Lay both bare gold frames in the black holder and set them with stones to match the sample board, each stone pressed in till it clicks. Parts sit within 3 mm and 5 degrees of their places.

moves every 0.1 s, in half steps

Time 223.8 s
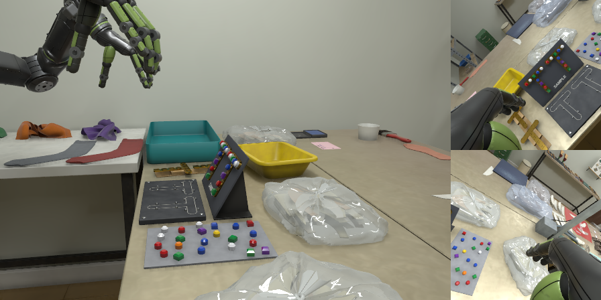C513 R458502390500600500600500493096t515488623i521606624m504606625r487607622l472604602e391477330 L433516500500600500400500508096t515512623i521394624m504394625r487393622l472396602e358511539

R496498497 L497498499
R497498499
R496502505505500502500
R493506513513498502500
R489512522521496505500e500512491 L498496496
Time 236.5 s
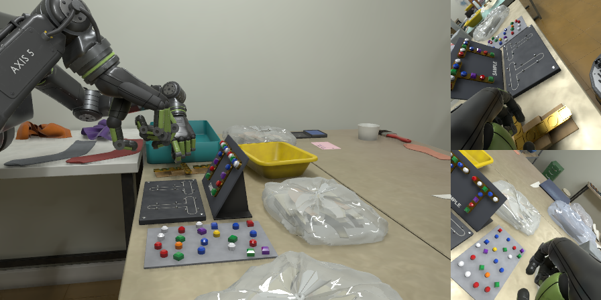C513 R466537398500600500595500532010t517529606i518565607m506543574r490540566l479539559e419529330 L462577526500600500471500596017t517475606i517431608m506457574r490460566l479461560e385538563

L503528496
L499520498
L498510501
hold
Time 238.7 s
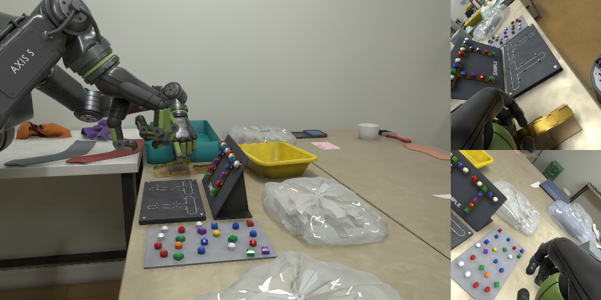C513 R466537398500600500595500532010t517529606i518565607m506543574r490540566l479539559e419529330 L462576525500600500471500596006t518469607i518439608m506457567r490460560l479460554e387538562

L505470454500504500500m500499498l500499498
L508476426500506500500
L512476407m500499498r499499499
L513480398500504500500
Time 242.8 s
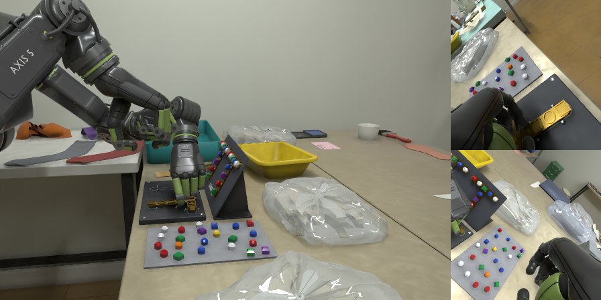C513 R466537398500600500595500532010t517529606i518565607m506543574r490540566l479539559e419529330 L473582453499600501487499599007t517469607i518439607m506455564r490459558l479459552e417548525

L498516501499502498500
L498506501
L496502502500500500500t500496497i501504499r500499499
hold
hold
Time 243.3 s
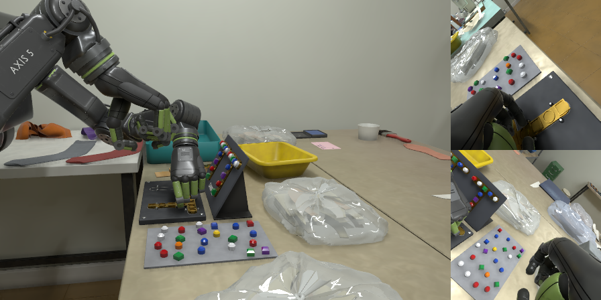C513 R466537398500600500595500532010t517529606i518565607m506543574r490540566l479539559e419529330 L473583453500600500487500599007t518469607i518438607m506455564r490458557l479459552e417549524

L496490502
L496478502
L498470501
L498470501
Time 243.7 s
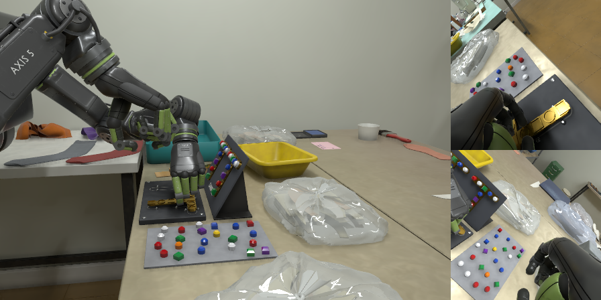C513 R466537398500600500595500532010t517529606i518565607m506543574r490540566l479539559e419529330 L473579453500600500487500599006t518468606i518438608m506455564r490458557l479459552e418548525

L498480501
L498490501
Lt499497499
hold
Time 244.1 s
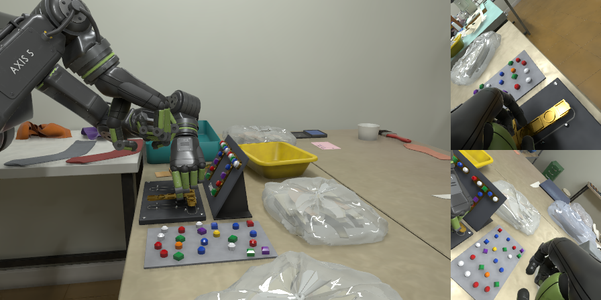C513 R466537398500600500595500532010t517529606i518565607m506543574r490540566l479539559e419529330 L473577453500600500487500599006t517468606i518438608m506455564r490458557l479459552e418547525

L498502501
L499516503
L497530504500502500500
L497528504
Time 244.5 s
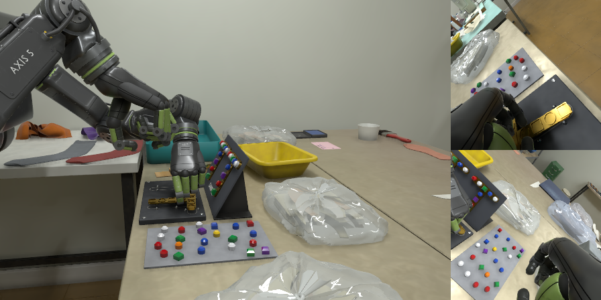C513 R466537398500600500595500532010t517529606i518565607m506543574r490540566l479539559e419529330 L473581453500600500488500599006t517468607i518438608m506455564r490458557l479459552e417548525

L498518501
hold
hold
hold
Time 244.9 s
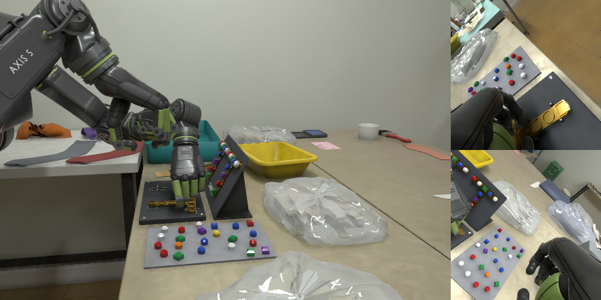C513 R466537398500600500595500532010t517529606i518565607m506543574r490540566l479539559e419529330 L473582453500600500488500599006t517468606i518438608m506455564r490458557l479459552e417549524

L497494504
L497480504
L498468501
L498466501
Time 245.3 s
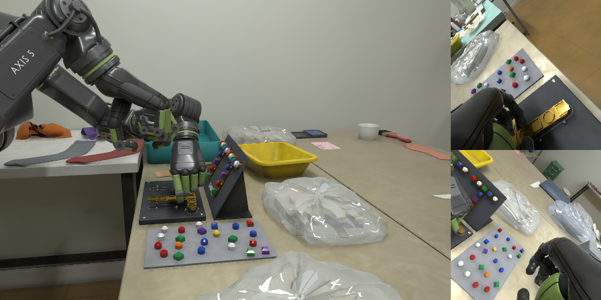C513 R466537398500600500595500532010t517529606i518565607m506543574r490540566l479539559e419529330 L473578453500600500488500599006t517468606i518438608m506455564r490458557l479459552e418548525

L496478502
L498490501
hold
hold
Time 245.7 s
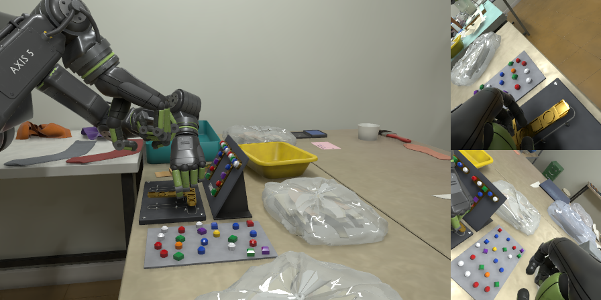C513 R466537398500600500595500532010t517529606i518565607m506543574r490540566l479539559e419529330 L473576453500600500488500599006t517468606i518438608m506455564r490458557l479459552e419547525

L498504501
L498510501500498500500
L496522500500496500500
L496528500
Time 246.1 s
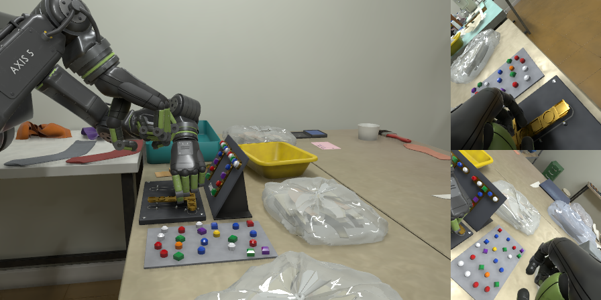C513 R466537398500600500595500532010t517529606i518565607m506543574r490540566l479539559e419529330 L472580453500600501486499599006t517468606i518438608m506455564r490458557l479459552e418548525

L496526502
L498516501
L498508501
L496504502500500500500
